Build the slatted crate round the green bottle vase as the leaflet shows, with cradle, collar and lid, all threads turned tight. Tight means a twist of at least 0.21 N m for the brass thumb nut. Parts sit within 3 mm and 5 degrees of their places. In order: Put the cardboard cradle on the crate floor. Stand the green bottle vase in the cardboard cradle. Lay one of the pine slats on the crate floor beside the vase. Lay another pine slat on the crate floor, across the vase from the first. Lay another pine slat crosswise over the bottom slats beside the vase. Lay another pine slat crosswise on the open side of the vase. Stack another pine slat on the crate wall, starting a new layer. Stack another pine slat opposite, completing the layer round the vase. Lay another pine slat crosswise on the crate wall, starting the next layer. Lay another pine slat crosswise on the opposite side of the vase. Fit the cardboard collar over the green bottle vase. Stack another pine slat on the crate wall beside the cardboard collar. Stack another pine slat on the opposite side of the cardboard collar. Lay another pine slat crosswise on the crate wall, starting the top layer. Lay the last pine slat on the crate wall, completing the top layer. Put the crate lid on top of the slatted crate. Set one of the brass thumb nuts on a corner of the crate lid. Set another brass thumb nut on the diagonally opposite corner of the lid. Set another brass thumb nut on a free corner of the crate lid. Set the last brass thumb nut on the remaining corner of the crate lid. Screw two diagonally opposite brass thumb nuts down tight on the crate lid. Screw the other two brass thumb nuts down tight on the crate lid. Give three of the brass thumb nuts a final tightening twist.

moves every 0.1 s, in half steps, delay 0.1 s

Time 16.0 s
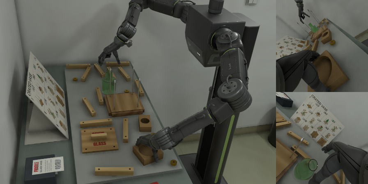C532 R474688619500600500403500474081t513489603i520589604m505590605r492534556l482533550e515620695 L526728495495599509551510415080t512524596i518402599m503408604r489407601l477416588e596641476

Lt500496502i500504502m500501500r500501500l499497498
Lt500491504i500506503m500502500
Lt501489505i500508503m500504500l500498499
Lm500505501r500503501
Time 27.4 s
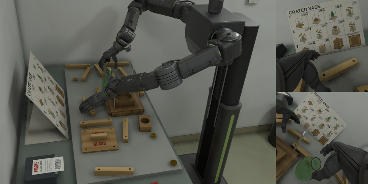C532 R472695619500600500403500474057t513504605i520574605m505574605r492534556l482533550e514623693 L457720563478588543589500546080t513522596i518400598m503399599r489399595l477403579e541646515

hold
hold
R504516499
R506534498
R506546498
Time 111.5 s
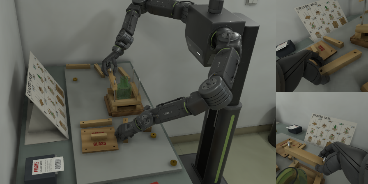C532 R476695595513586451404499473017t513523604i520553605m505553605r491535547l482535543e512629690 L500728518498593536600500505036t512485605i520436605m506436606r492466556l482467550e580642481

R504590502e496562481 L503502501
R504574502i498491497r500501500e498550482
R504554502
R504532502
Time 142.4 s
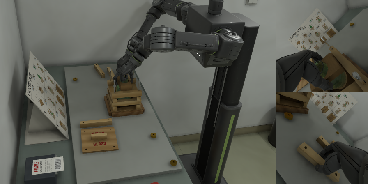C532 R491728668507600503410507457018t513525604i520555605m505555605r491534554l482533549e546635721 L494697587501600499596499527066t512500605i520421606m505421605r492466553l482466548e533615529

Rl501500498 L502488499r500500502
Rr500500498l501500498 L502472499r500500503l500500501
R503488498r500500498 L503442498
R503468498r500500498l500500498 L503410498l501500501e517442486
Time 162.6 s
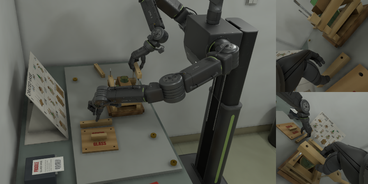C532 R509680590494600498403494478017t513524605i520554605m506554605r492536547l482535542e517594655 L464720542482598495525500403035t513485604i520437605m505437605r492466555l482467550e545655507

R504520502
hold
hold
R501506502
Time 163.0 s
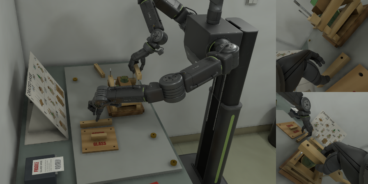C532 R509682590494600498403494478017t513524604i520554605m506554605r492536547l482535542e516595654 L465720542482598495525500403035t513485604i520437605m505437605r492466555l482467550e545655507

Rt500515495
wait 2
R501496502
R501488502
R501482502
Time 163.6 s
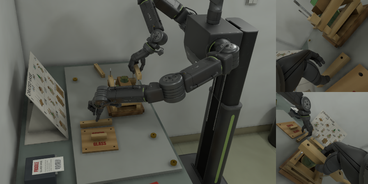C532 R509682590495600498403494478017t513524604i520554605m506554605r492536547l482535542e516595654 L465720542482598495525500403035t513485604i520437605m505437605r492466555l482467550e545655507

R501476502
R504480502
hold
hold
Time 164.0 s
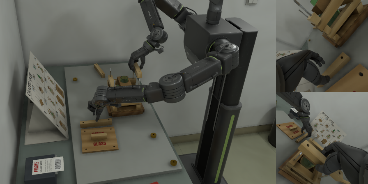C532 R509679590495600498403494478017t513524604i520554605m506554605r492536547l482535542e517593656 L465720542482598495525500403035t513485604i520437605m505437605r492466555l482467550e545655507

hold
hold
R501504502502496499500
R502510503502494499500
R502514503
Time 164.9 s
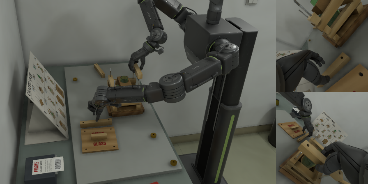C532 R509682590495600499403495476017t513524604i520554605m506554605r492536547l482535542e516596655 L464720542482598495525500403035t513485604i520437605m505437605r492466555l482467550e545655507

hold
hold
hold
hold
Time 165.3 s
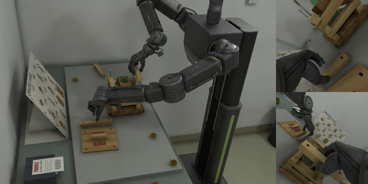C532 R509684590495600499403495476017t513524604i520554605m506554605r492536547l482535542e515596654 L465720542482598495525500403035t513485604i520437605m505437605r492466555l482467550e545655507

R501516502501498502500e495508489 L501518502500502500500
R501534502e488520482 L498538504
R501560502e478538471 L499550506
R501576502e470554467 L499548503
R503574501e471556469 L501534502
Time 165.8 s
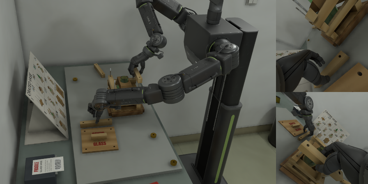C532 R509690590495600499403495475017t513524604i520554605m506554605r492536547l482535542e512601650 L464725542482598496524500403035t513485604i520437605m505437605r492466555l482467550e544659510

R504562502498500501500e477548474
R504538502e486534483
R504520502 L504500502
hold
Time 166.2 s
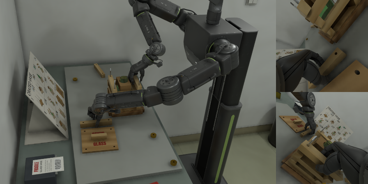C532 R509699590494600499403494475017t513524604i520554605m506554605r492536547l482535542e510607647 L464729542482598496524500403035t513485604i520437605m505437605r492466555l482467550e544660511

hold
hold
hold
hold
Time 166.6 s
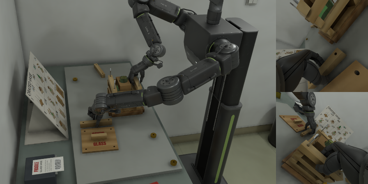C532 R510700590494600499403494475017t513524604i520554605m506554605r492536547l482535542e509607647 L464729542482598495524500403035t513485604i520437605m505437605r492466555l482467550e544660511

hold
L501498502
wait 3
R503500501497500507500t500507498i500496499m500496499
R504500502497500514500t500499500i500499500m500499500
R507500503495500521500i500501500m500501500
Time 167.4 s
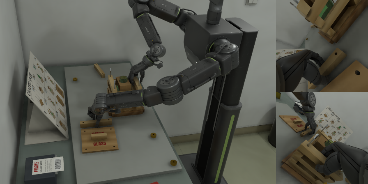C532 R509700590491600498404491475019t513523604i520554605m506554606r492536547l482535542e509608646 L464729542482598495524500403035t513485604i520437605m505437605r492466555l482467550e544660511

R508496502494500523500t500499500i500502500m500502500
R508486502t500499500i500503500m500502500
R506470501t500498500i500503500m500503500e509482499
R504454502t500497500e515462514
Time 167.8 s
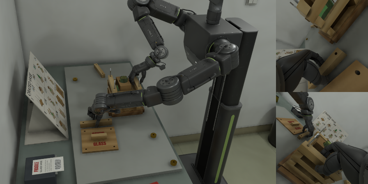C532 R510698590482598495405481475023t513521604i520558606m506557606r492536547l482535542e509608643 L464729542482598496524500403035t513485604i520437605m505437605r492466555l482467550e544660511

R498442501501500497500t500498500m500502500r500500501l500500501e522450529
R486428497503500491500r500499504l500499503
R468422493505500482500m500501499r500497504l500498505
R439436486506500477500r500499504l500499503
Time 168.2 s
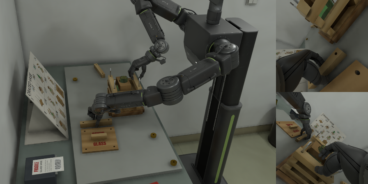C532 R508689590485599497404485475027t513520604i520559606m506559606r492535550l482534545e513600649 L464729542482598496524500403035t513485604i520437605m505437605r492466555l482467550e544660511

R418460479505500475500r500501503e511482548
R419488481504500478500r500500503l500500501
R435504484503498483500
R462508490l500500501
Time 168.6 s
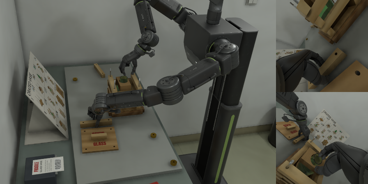C532 R497684587498600500403498475027t513520604i520559606m506560605r492534554l481533547e514598655 L464729542482598495524500403035t513485604i520437605m505437605r492466555l482467550e544660511

Rr500499502l501499503
hold
hold
hold
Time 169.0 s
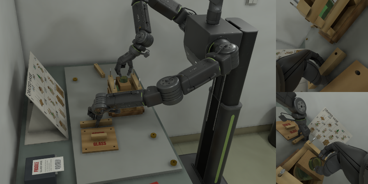C532 R494685586500600500403500474027t513520604i520559606m506560605r492533556l482532550e513599656 L464729542482598495524500403035t513485604i520437605m505437605r492466555l482467550e544660511

hold
Rt500494500i500506500m499505500
Rt500489500i500512500m499511500
Rt500484500i500516500m500515500
Rt500487500i499513500m500513500
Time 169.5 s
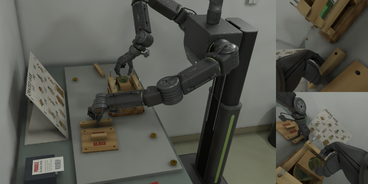C532 R494685586500600500403500474042t512512605i520567606m505567605r492533556l482532550e513599656 L464729542482598495524500403035t513485604i520437605m505437605r492466555l482467550e544660511

hold
Rm500503500
hold
hold
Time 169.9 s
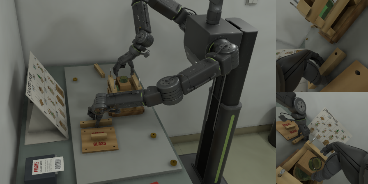C532 R494685586500600500403500474063t512502604i519577606m505577605r492533556l482532550e513599655 L464729542482598495524500403035t513485604i520437605m505437605r492466555l482467550e544660511

R502502503499500503500
R504508502497498507500
R504516502498496511500
R504520502495496513500
R506526501495496513500
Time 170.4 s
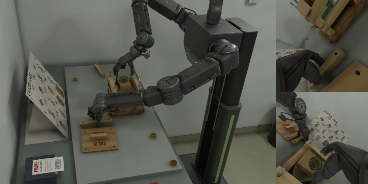C532 R494687586495600499404495473063t512502604i519577606m505577605r492533556l482532550e513601655 L464729542482598495524500403035t513485604i520437605m505437605r492466555l482467550e544660511

R503530501496496512500
R503534501e481538496
R503534501e478544500
R503532501
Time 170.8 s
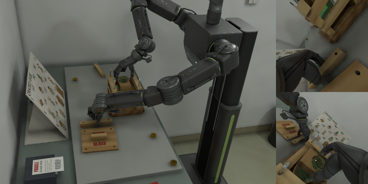C532 R494692586490599497405490471063t512502604i519577606m505577605r492533556l482532550e510606654 L464729542482598495524500403035t513485604i520437605m505437605r492466555l482467550e544660511

R504530502
R504524502
R503516501
hold
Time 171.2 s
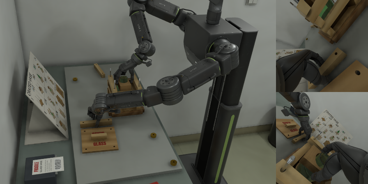C532 R494696586490599497405490471063t512502604i519577606m505577605r492533556l482532550e508610654 L464729542482598495524500403035t513485604i520437605m505437605r492466555l482467550e544660511

hold
hold
R501498502t500503500i500499500m500497500
R501496502t500505500i500497500m500495500
Rt500505500m500495500
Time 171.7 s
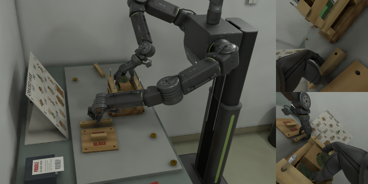C532 R494697586490599497405490471059t513504604i519576606m505575605r492533556l482532550e508610654 L464729542482598495524500403035t513485604i520437605m505437605r492466555l482467550e544660511

Rt500505500i500497500m500495500
Rt500505500i500497500m500495500
Rt500499500i500497500m500501500
R504498502498502501500t500499500i501496500m500501500
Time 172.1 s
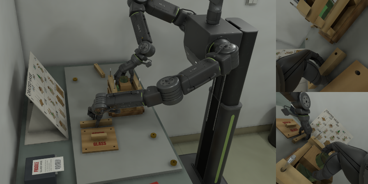C532 R494696586490599497405490471054t513506604i519573606m505572605r492533556l482532550e508610654 L464729542482598495524500403035t513485604i520437605m505437605r492466555l482467550e544660511

R507498503498504501500t500502500i500501500m500499500
R508498504500506500500t500508500i500499500m500496500r500500499l500501499
R511500505500506500500t501513500i499497500m500494500r500500497l500500498
Rt501513499i500494500m500493499l501500498
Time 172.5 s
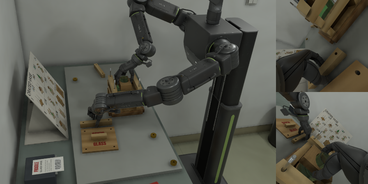C532 R495696587490599497404489474052t513508605i520573606m505572606r492533555l482533549e508610653 L464729542482598495524500403035t513485604i520437605m505437605r492466555l482467550e544660511

R507500503500504500500r500500497l501500498
Ri500493500m500492499l501500498
Rr500500498l500500498
Rr500500498l500500498
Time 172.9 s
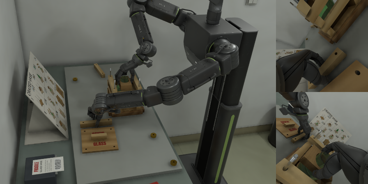C532 R495696587490599497404489475051t513508604i520572606m505572605r492533551l483533546e508610653 L464729542482598495524500403035t513485604i520437605m505437605r492466555l482467550e544660511

hold
Rr500500498l500500498
R501498502500496500500
R499498503500494500500
Rr499501499l500501499
hold
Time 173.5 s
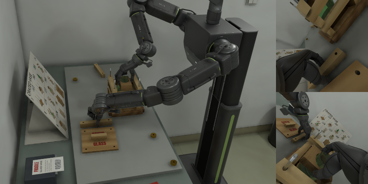C532 R495696587490599497404489473051t513508604i520572606m505572605r492533549l482533544e508610654 L464729542482598495524500403035t513485604i520437605m505437605r492466555l482467550e544660511

hold
hold
R500500500500498500500i499495500r500501499l500501499
R497500499
hold
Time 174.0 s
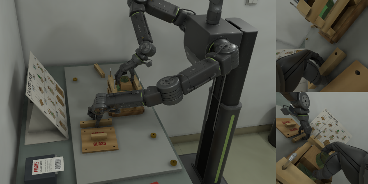C532 R495696587490599497404489473051t513508604i520572606m505571605r491535548l482534543e508610654 L464729542482598495524500403035t513485604i520437605m505437605r492466555l482467550e544660511

hold
hold
hold
Rt500506500i500497500m500496500 Lt500495500i500505500m500504500
Rt500501500i500499500m500499500
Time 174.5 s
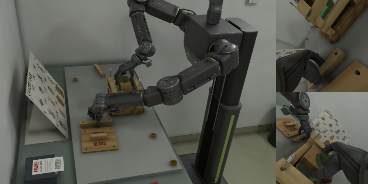C532 R494696587490599497405489472052t513508604i520572606m505571606r492535548l482535543e508610654 L464729542482598495524500403034t513484605i520438605m505437605r492466555l482467550e544660511

Rt500499500i500501500m500501500 Lt500495500i500505500m500504500
Rt500499500i500502500m500502500 Lt500496500i500505500m500504500
Rt500498500i500503500m500503500 Lt500496500i500505500m500504500
Rt500498500i500503500m500503500 Lt500496500i500505500m500504500
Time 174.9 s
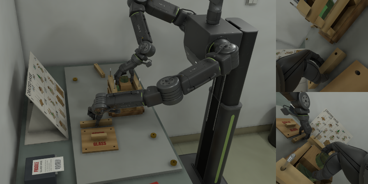C532 R494696587490599497405489472056t513505604i520574606m505574606r492535548l482535543e508610654 L464729542482598495524500403022t513478605i520445605m505443605r492466555l482467550e544660511

Rt500496500i500503500m500504500 Lt500496500i500505500m500504500
Ri500501500r500500502l500499502 Lt500501500i500501500m500504501
Rr500499505l500499505 Lt500498499i500502499m500500501
Rl500499503 Lt500492498i499505499m500502499
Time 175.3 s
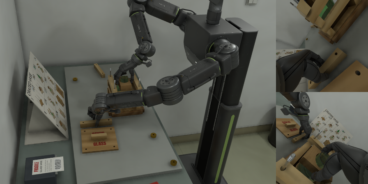C532 R494696587490599497405489472063t513502604i520576606m505577606r492534550l482534545e508610654 L464729542482598495524500403020t513479605i520446606m505446606r492466555l482467550e544660511

Ri500501500 Lt501485496i499507498m500504497r500500497l500500498
Rr500500502l500500501 Lt502482495i499509498m500507497
R503488501 Li499509497l501500498
R503470501r500500502 Lm499507497r500500498l501499498
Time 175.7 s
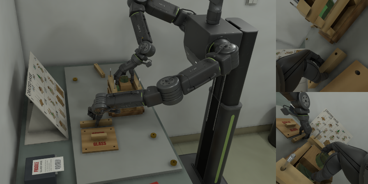C532 R494696587490599497405489472063t513502604i520577606m505578606r492534553l482533547e508610654 L464729542482598495524500403017t513476604i520447606m506446605r492466553l482467548e544660511

R502440503r500500502l500500501e518458519 L504486502r500500498
R499408506500498500500l500500501e531438535 L504466502r500500498l500500498
R489402530l501500501e537438562 L512434507
R470422566501496497500l501499502e533472608 L523402513r500500498l500500498
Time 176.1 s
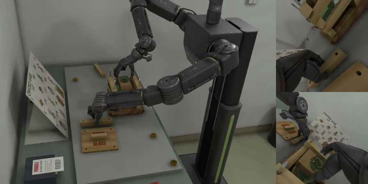C532 R494685588490599497405489472063t513501604i520577606m505578606r492534555l482533548e512602659 L464725542482598495524500403017t513476604i520447606m505446605r492466551l483467546e545658509

R455452601501494497500e524522651 L539378522
R443476626499494496500e525568677 L552366530
R437490638501494497500e535588678 L561362533r500499498l500499499
R436498643502494496500e550594665 L568364536
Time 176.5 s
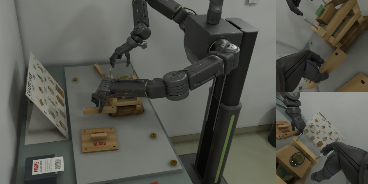C532 R486679604492600497405491469063t513501604i520577606m505578606r492534555l482532550e516608684 L470706546481598495524500403017t513476604i520447606m505446605r492466549l482467544e549645499

R436502643502492496500e565584647 L570362535
R436504641502492496500e571584628 L571364533
R437512638502494496500 L576370540i498509497r499499499l500499499
R439524637503494498500 L583384550
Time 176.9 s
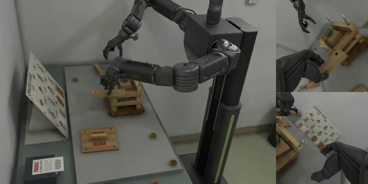C532 R476680626495600497407494465063t513501604i520577606m505578606r492534555l482532550e526621706 L481685551481598495524500403017t513476604i520447606m505446605r492465547l482466543e556632493

R440542631503494498500 L590412567e528438488
R443562626503494498500 L593446586e516446499
R447580617503494498500 L583474593
R451594609e524550525 L564490590502498499500
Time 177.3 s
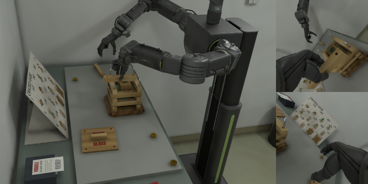C532 R466688646497600498408497461063t513501604i520577606m505578606r492534555l482532550e535630714 L494674563481598495525500403017t513476604i520447606m505446605r491464547l482465543e560623492

R454604602502496499500e512548514 L540496569
R456608598502496499500 L522498543
R457608597502496499500
R460608593502496499500 L506500505
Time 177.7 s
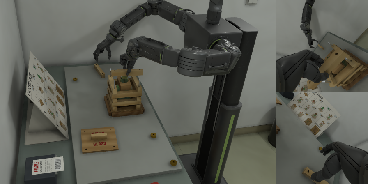C532 R459705662499600499409498459063t513501604i520577606m505578606r492534555l482532550e536636716 L498674572481598495526500403017t513476604i520447606m505446605r491464547l482465543e558620494

R463598584502496499500 L504500499502502499500
R468580570
R478556549503498501500
R488532528
